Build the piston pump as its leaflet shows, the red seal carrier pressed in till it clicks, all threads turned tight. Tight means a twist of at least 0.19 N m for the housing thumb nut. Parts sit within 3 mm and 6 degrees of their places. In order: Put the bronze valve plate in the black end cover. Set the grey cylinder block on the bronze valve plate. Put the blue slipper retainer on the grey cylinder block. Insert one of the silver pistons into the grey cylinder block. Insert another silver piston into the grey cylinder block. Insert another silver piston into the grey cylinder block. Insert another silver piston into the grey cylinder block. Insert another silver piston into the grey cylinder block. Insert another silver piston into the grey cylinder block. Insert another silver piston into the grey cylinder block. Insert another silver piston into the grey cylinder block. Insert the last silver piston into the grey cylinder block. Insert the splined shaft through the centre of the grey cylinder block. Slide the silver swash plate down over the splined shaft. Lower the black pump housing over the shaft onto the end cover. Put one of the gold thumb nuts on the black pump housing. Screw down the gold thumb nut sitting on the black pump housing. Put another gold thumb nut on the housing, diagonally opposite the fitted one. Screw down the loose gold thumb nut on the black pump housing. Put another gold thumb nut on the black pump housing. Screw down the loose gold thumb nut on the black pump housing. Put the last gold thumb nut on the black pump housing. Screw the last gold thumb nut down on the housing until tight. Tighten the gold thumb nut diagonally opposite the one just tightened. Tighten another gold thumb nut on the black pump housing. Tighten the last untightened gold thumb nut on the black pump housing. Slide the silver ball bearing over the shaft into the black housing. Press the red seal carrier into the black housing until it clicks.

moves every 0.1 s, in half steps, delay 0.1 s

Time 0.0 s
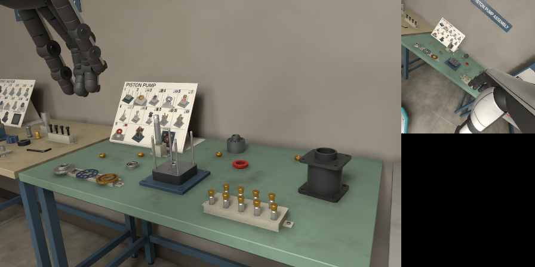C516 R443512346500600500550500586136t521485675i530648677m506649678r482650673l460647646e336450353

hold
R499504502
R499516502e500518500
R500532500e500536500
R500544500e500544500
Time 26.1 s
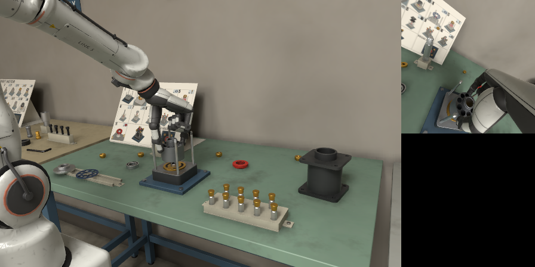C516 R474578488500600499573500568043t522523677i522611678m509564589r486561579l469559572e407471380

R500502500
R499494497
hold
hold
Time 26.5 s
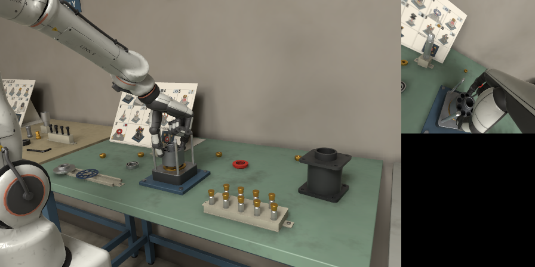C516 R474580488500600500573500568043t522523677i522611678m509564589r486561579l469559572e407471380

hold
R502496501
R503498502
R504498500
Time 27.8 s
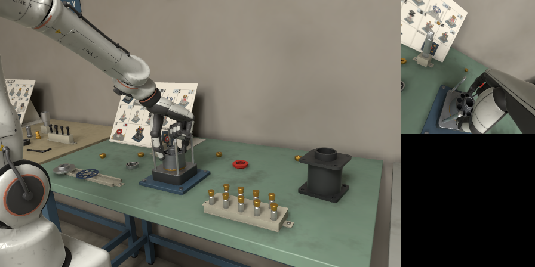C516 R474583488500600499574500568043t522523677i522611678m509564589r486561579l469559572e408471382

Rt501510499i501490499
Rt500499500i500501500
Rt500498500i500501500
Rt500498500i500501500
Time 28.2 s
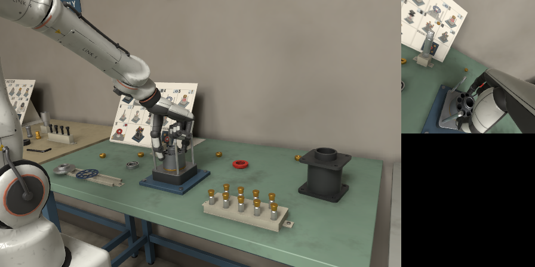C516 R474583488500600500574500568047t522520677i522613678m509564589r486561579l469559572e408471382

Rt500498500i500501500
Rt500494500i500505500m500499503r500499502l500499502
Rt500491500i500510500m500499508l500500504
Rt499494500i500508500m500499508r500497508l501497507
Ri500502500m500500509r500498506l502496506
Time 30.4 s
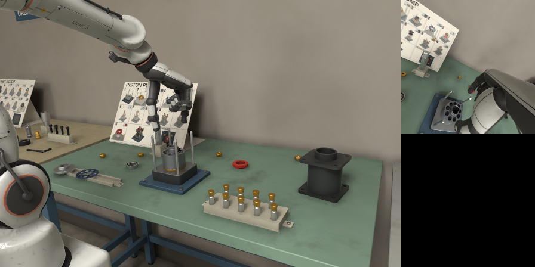C516 R474558488500600500574500567060t521511677i522623678m509562609r486557594l470555585e403472374

Rt500477499i508520500m498553565
Rt500479498i509518498m501582553
Ri506510498m502561526
Rm502534503
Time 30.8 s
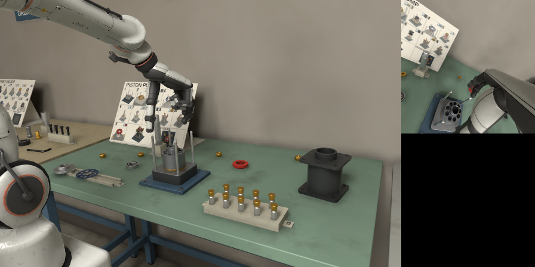C516 R474558488500600500574500567134t521486675i532648677m508635679r486557594l470555585e403472374

Rm501514499
hold
Rm500505500
hold
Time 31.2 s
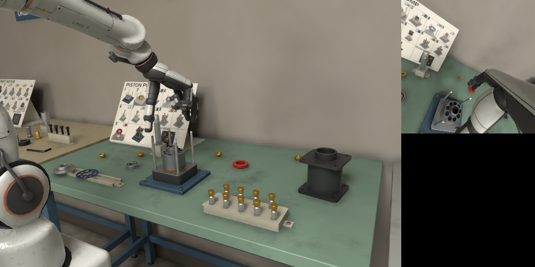C516 R474558488500600500574500567136t521484675i534649677m509649678r486557594l470555585e403472374

hold
R487494502t500510502i500497501m500496500
R472490504500498500500t500515502i500491501m500491500
R456496507t500517501i500488501m500488500
R444506509500496500500t500512500i500489500m500488500
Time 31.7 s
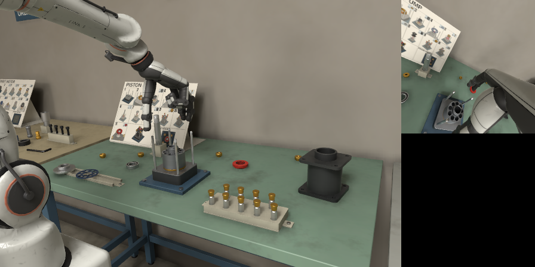C516 R469557489500600500573500568120t521499677i533639679m509640678r486557594l470555585e403472372

R427516513500492500500t500510499i500490499m500488500
R415524515502490501500t500507500i500490500m500488500
R406530517502490501500t500508500i500489500m500488500
R402532516501488503500t500507500i500499500m500499500
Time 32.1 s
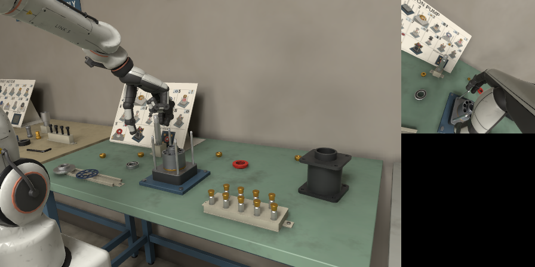C516 R451562493502600500569499572094t521510676i533626678m509625678r486557594l470555585e404472369

R402532516501488503500t501518499i500495500m500496499r500501497l500501497
R402532516501488503500t500501500m500496500r500501500l501500500
R401536518501488503500m500495500r500500501l500500501
R404536518501488503500i500497500
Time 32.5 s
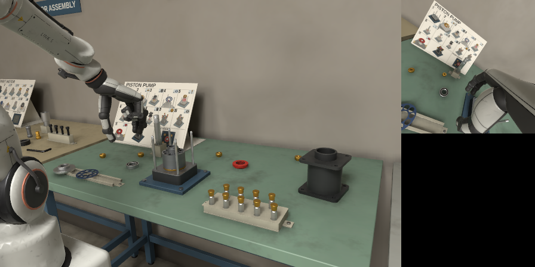C516 R429569497502600501562498578083t521516676i533621678m509620678r486557593l470555584e407472370

R405538516501488503500
R405542516501488503500
R410548514501488503500
R415554515500488504500
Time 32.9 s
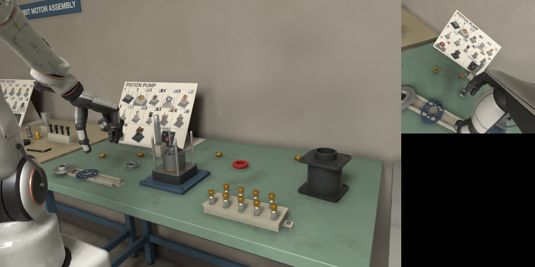C516 R409578501502600502555497583085t521513676i533619678m509620678r486557594l470555585e408471377

R427558513500490504500
R443558510501494503500
R467554504
R486546501501498503500
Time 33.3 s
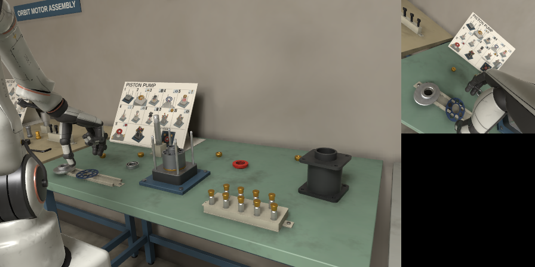C516 R396591503502600501551498586085t521513676i533619678m509620678r486557594l470555585e406471388

R497526501
hold
hold
hold
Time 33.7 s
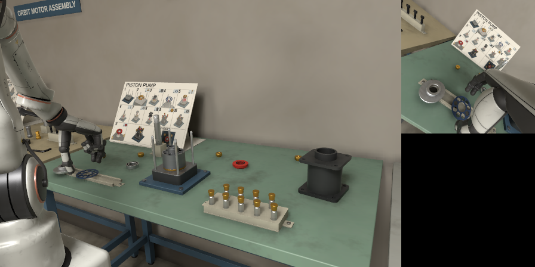C516 R395594504501600502551498586085t521513676i533619678m509620678r486557594l470555585e405472390

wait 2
R504500498
hold
R503500499
hold
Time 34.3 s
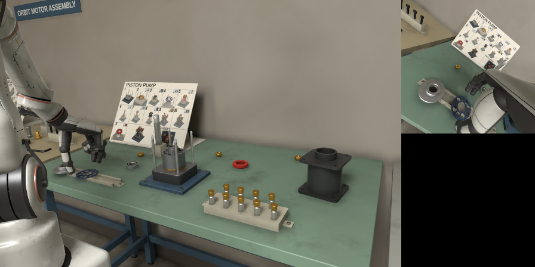C516 R395595504501600502551498586085t521513676i533619678m509620678r486557594l470555585e405472390

hold
R503514499
R503528499
R504532498
R501526498500500500500
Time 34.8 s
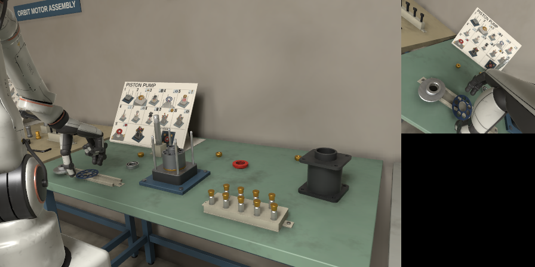C516 R396599504501600501550498586085t521513676i533619678m509620678r486557594l470555585e404472393

R501520498
R503514499500500500500
R503508499
hold
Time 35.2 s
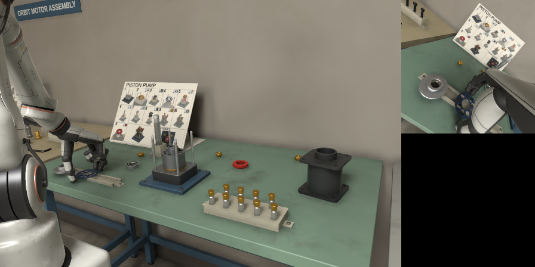C516 R396603504501600501551499586085t521513676i533619678m509620678r486557594l470555585e404472396

hold
Rt500504500i500498500m500497500
Rt500506500i500495500m500495500
hold
Ri500495500m500495500
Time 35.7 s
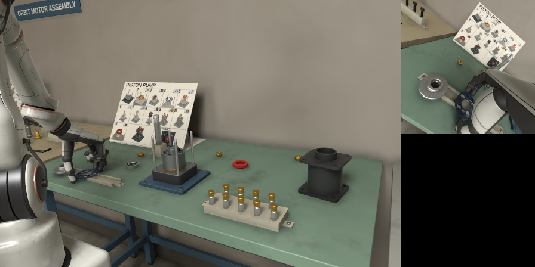C516 R396603504500600501551499586081t521514676i533616678m509616678r486557594l470555585e404472396

Rt500506500i500495500m500495500
Ri500495500
Ri500495500m500501500
Rt500505500i500495500
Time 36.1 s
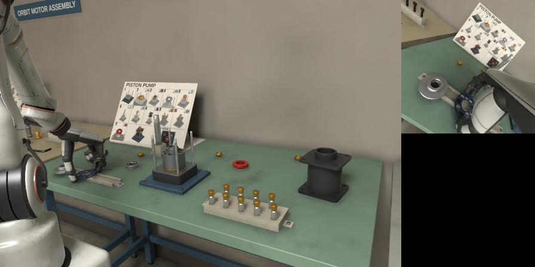C516 R396603504500600501551499586074t521516676i533612678m509612678r486557594l470555585e404472396

Rt500505500i500495500
Rt500506500i500495500
Rt500502500i500499500
Rt501506500i500498500m500498500r500500498l501500498
Rt501510499i500496499m500496499r500500496l501500496
Rr500500496
